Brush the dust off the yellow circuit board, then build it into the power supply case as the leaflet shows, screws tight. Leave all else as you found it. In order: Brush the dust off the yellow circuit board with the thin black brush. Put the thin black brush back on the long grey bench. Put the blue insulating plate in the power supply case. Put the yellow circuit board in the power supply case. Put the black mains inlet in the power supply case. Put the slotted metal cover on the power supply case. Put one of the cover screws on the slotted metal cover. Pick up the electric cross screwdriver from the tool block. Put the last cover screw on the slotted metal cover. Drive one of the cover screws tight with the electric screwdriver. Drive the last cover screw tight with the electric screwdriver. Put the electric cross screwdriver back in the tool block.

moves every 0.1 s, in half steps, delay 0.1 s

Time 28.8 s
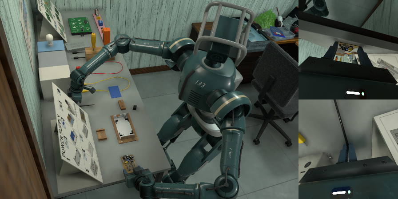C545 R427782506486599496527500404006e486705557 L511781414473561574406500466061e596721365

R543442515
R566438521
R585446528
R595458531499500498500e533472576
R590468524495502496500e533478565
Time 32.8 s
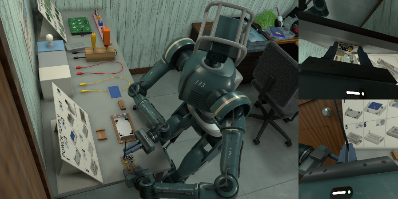C545 R501755418416515447447498584006e513752514 L511781414474562574406500466061e596721365

R502524499
R502508499
hold
R500500500
hold
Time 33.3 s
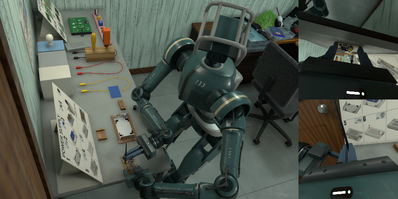C545 R502760416414516451450500587006e517754511 L511781414474562574406500466061e596721365

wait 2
R499510498
R498518497
R498520497
R499520498
R500524500
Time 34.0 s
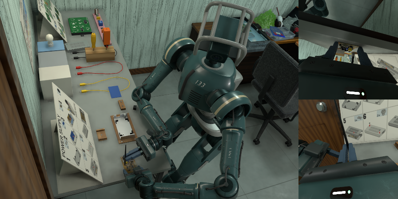C545 R501763416414515451450500587006e517754511 L511781414474562574406500466061e596721365

R500526500
R500518500
hold
hold
R499502503
R495502515
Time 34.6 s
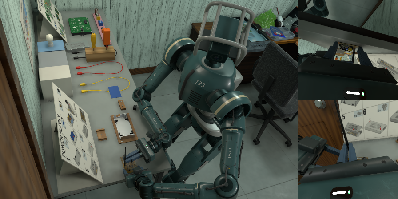C545 R501767416414515451450500587006e519756511 L511781414474562574406500466061e596721365

R493502519
R505504485
R515504454
R505504489
R486504540
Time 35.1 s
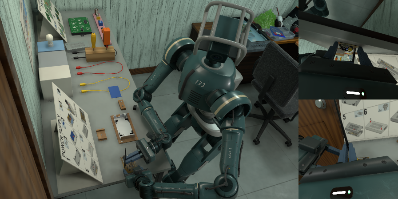C545 R502767413414515451451500587006e520755509 L511781414474562574406501466061e596721365

R493502514
R512502463
R507504486
R486502538
R494504516
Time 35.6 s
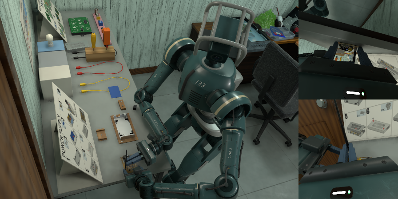C545 R502767413414515451450500587006e520756510 L511781414474561574406501466061e596721365

R512504463
R506504487
R486504538
R494504516
R513504465
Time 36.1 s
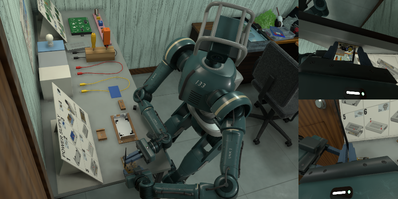C545 R501767417414515450450500587006e519756513 L511781414474561575406501466061e596721365

R506504487
R486504538
R492504517
R511504466
R506504487
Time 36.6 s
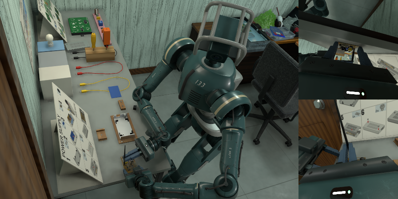C545 R501767417414515451450500587006e519757513 L511781414474562574406501466061e596721365

R486504538
R494504516
R512504463
R511502469
R494502513
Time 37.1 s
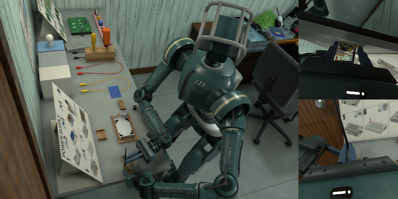C545 R502767413414514451450500587006e521756510 L511781414474562574406501466061e596721365

R488502529
hold
hold
hold
R498494501
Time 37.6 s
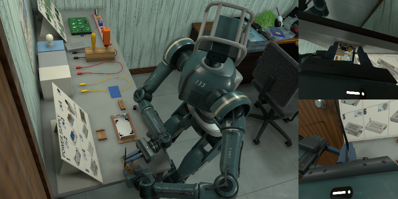C545 R501767416414515451450500587006e520757512 L511781414474562574406500466061e596721365

R498486501
R498478501
R502480499
R513490491
R530498483
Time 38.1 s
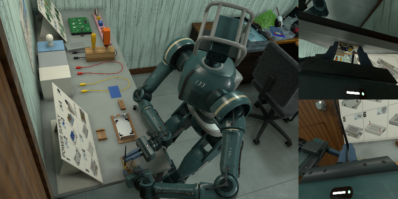C545 R501764416414516451450500587006e519756512 L511781414473562574406500466061e596721365

R539504479
R537506480
R523514487
R508522495
R500518500
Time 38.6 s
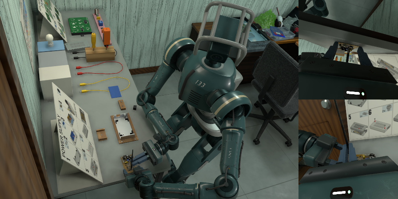C545 R509765411414515451450500587006e525757506 L511781414473562574406500466061e596721365

R500508500
hold
hold
R499502506
R497502514
R501504504
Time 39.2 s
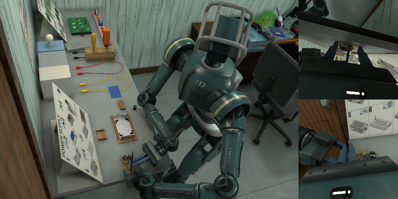C545 R509767411414515451450500587006e525757507 L511781414474562574406500466061e596721365

R507504478
R507504481
R494504513
R492504520
R504504488
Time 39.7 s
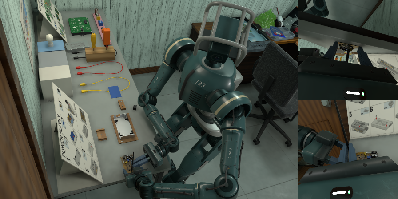C545 R509767411414515451450500587006e525758507 L511781414474561574406500466061e596721365

R507504481
R495504511
R492504520
R502504489
R507502481
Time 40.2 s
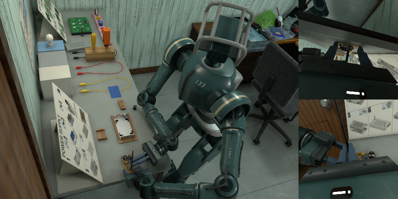C545 R509767412415515450450501586006e525758508 L511781414474562574406500466061e596721365

R495502511
R492502520
R502504489
R508502480
R498504511
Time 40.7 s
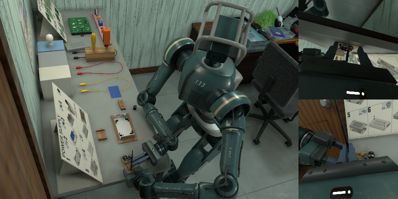C545 R509767411414515451450500587006e526758506 L511781414474562574406500466061e596721365

R493502519
R502502489
R506502480
R496502512
R492502520
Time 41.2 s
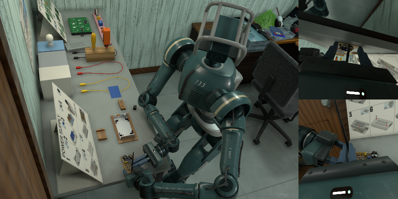C545 R510767410414515451450500587006e526757505 L511781414474562574406500466061e596721365

R504502488
R507502478
R496502512
R491502523
R502502489
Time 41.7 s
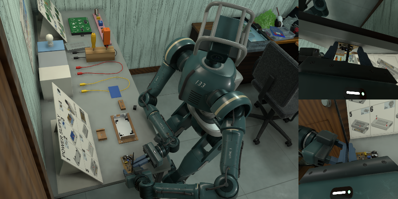C545 R510767411414515451450500587006e526758507 L511781414474561574406500466061e596721365

R507502478
R497504509
R489502527
R497502507
R506502487
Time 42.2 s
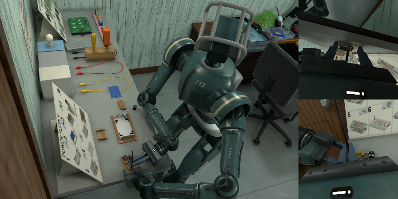C545 R509767413415515450450500586006e525758508 L511781414474562574406500466061e596721365

R506502487
hold
hold
R500492500
R500484500
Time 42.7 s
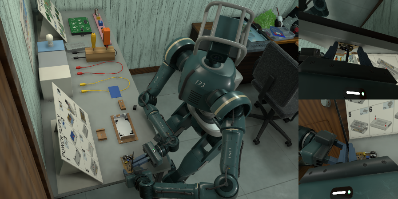C545 R510767411414515451450500587006e526758506 L511781414474562574406500466061e596721365

R497476499
R497480502
R490490514
R483500525
R479504533
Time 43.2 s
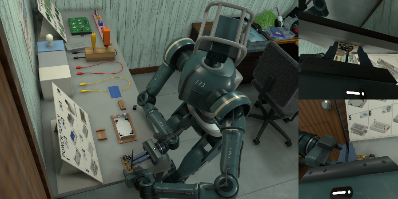C545 R509763412414516451450500587006e524757507 L511781414473562574406500466061e596721365

R482506531
R489516519
R496524505
R500518500
hold
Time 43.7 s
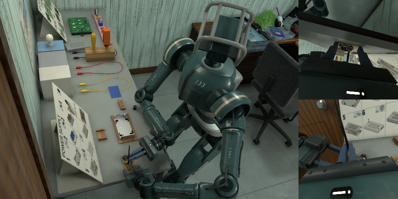C545 R505766418414515451450500587006e522759513 L511781414474562574406500466061e596721365

hold
R498502504
R495502511
R498504504
R505504485
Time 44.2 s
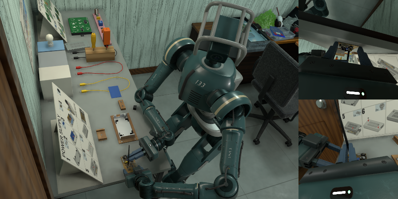C545 R505767419415515450450501586006e521759514 L511781414474562574406500467061e596721365

R503504486
R495504511
R494504516
R503504491
R505504485
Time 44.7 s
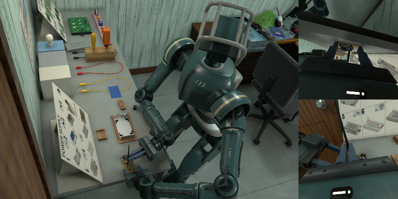C545 R505767419414515450450501587006e521759515 L511781414474561574406500467061e596721365

R497504509
R494504516
R503504491
R505504485
R497504509
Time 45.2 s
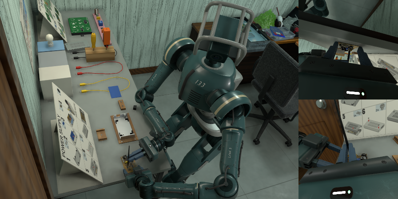C545 R505767417414515451451500587006e522759513 L511781414474562574406500466061e596721365

R494504516
R503504491
R507504486
R498504508
hold
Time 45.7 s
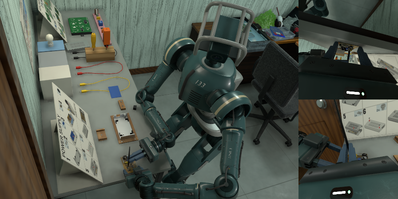C545 R505767417414515451450500587006e523759512 L511781414474562574406500466061e596721365

R502504492
hold
R498504508
R495504515
R503504493
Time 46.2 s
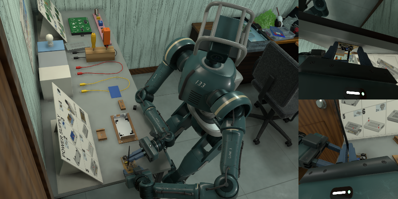C545 R505767418414515450450500587006e522759514 L511781414474561574406500467061e596721365

hold
R497504507
hold
R503504493
hold
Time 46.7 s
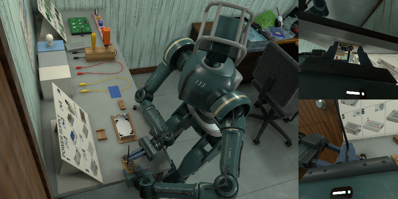C545 R505767419414515451450500587006e522759515 L511781414474562574406500467061e596721365

R498504508
R494504513
R502504492
hold
R498504508
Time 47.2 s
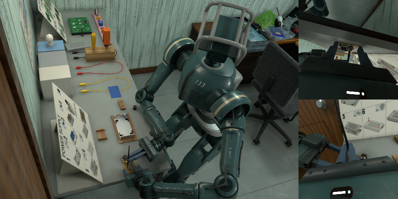C545 R505767417414515451451500587006e522759514 L511781414474562574406500466061e596721365

R495504515
R504504492
R506504487
R497504509
R493504514
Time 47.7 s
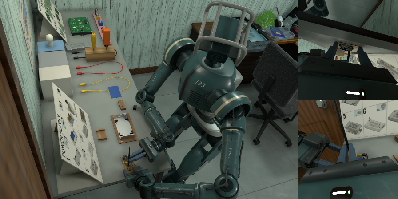C545 R505767417414515451450500587006e523759513 L511781414474561574406500466061e596721365

R503506491
R507504486
R498504508
hold
R502504492
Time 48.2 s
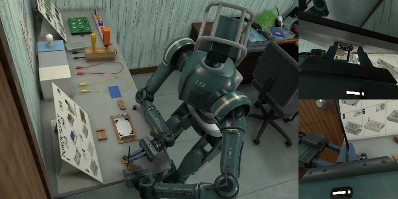C545 R505767418414515451450500587006e523760514 L511781414474562574406500467061e596721365

R506504487
R498504508
R493504519
R498504504
R503504491
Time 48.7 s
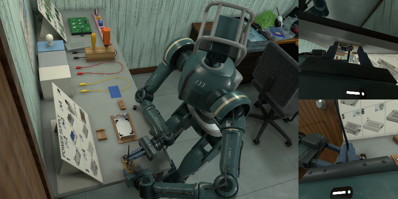C545 R504767419415515450450501587006e522760515 L511781414474562574406500467061e596721365

R503504491
hold
hold
R500494500
R500486500
R499478498
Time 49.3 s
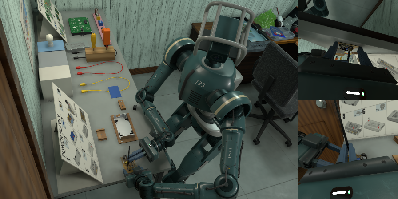C545 R505767418414515451450500587006e523760514 L511781414474561574406500466061e596721365

R500482500502500499500
R511490502
R524498508
R533504510
R532506508
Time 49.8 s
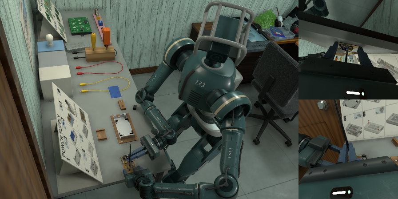C545 R507764418414516451450500587006e523760513 L511781414473562574406500466061e596721365

R519516504
R507524500
R500518500
hold
hold
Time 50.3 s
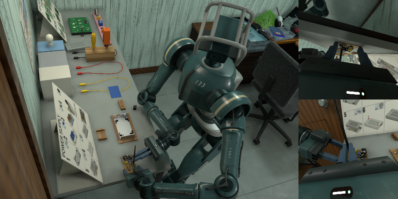C545 R512767419414516451450500587006e525761513 L511781414474562574406500466061e596721365

R498502508
R493504522
R498504508
R513504465
R514504467
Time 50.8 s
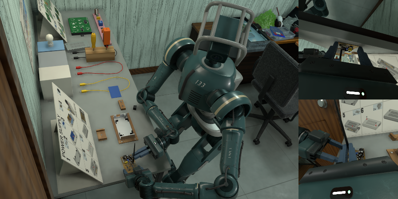C545 R511767422414516451450500587006e525762516 L511781414474562574406500466061e596721365

R494504520
R487504535
R505504482
R512504468
R495504518501500497500
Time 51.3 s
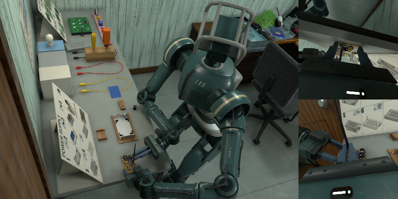C545 R512767419414515451450500587006e526761513 L511781414474562574406500466061e596721365

R487502535
R505502482
R511502466
R493502519
R488502537
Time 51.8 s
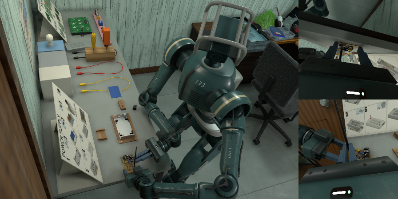C545 R513767417414516451450500587006e527761511 L511781414474561574406500466061e596721365

R506502484
R511504466
R493504519
R487504535
R505504485
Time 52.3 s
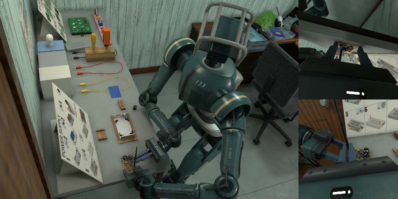C545 R512767419414516451450500587006e526762514 L511781414474561574406500466061e596721365

R514504460
R503504493
R490504525
hold
R496504508
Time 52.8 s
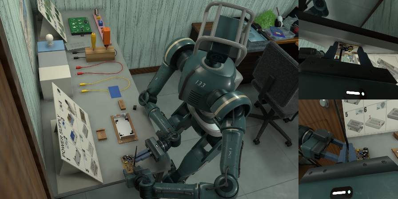C545 R512767419415516450450500586006e527762513 L511781414474562574406500466061e596721365

hold
hold
R498490504
R497478502
R498470501
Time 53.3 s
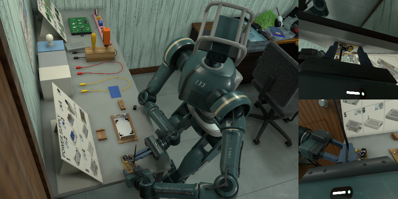C545 R512766420414516451450500587006e526762514 L511781414474562574406500466061e596721365

R501472502
R501484509
R499496517
R500504522
R500506522
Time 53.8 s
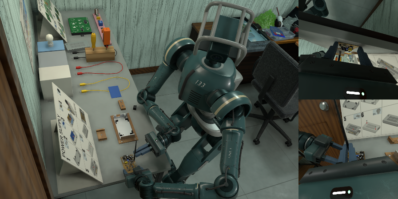C545 R512762422415517451450500587006e525761515 L511781414473562574406500466061e596721365

R500512514
R502520506
R500524500
R500524500
R500514500
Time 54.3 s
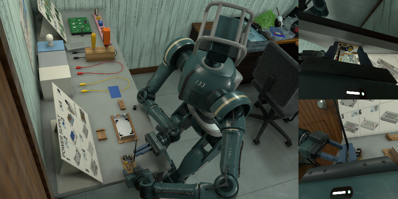C545 R512766424414516451450500587006e525763518 L511781414473562574406500466061e596721365

hold
hold
R498502504
R498502511
R499502503
R507504478
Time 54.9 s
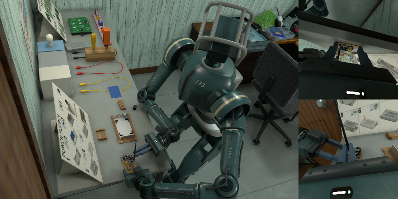C545 R512767425415516450450500587006e525763519 L511781414473562574406500466061e596721365

R506504480
R496504512
R493504519
R502504489
R507504481
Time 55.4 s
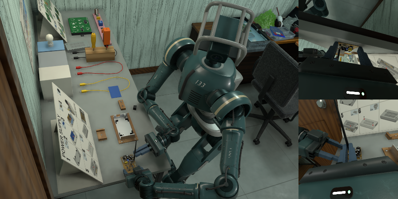C545 R512767425415516451450500587006e525763519 L511781414474562574406500466061e596721365

R498504511
R493504519
R502504489
R505504482
R496504512
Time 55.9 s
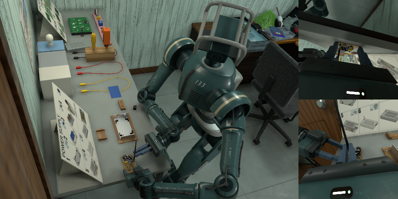C545 R512767424414516451450500587006e526763518 L511781414473562574406500466061e596721365

R493502519
R502502489
hold
R498504511
R494504520
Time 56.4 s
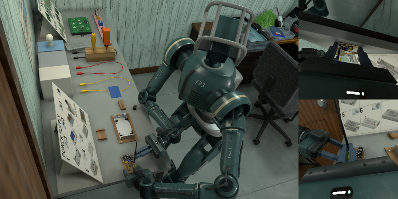C545 R513767423414516451450500587006e527763517 L511781414474561574406500466061e596721365

R502504489
R504504481
R496504512
R494502520
R503502491
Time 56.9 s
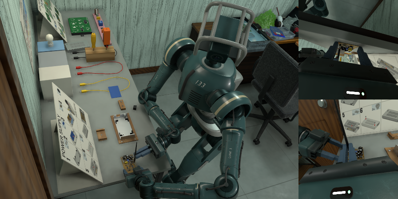C545 R512767424414516451450500587006e526763518 L511781414474562574406500466061e596721365

hold
R497504509
hold
R503502491
R507504481
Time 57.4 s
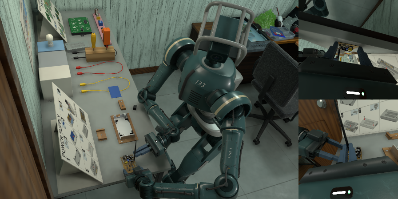C545 R512767425415516451450500587006e526764519 L511781414474562574406500466061e596721365

R498504511
R493502522
R502502492
hold
R497504509
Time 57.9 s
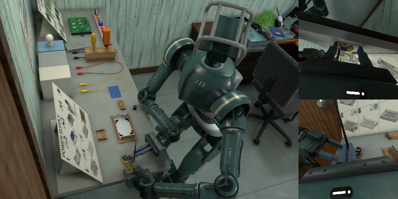C545 R512767424414516451450500587006e526764518 L511781414474562574406500466061e596721365

hold
R503504491
R505502482
R498504511
hold
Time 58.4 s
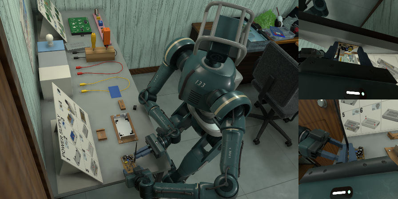C545 R513767423414516451450500587006e527764517 L511781414473561574406500466061e596721365

R503504491
R505502482
R497504509
hold
R503502491
